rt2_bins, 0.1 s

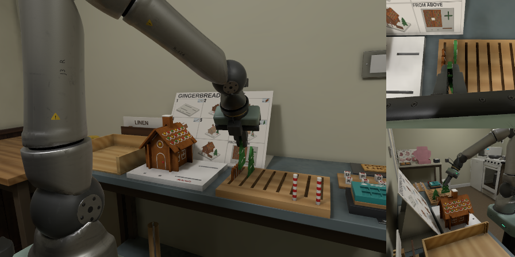R 449 -190 134, 61 5 -79, 9 -100 1, 6. Base. Camera -212 -390 299, 87 47 -18, 47 -88 -4

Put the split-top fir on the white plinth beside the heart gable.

0 130 133 134 127 128 142 246 128 128 128
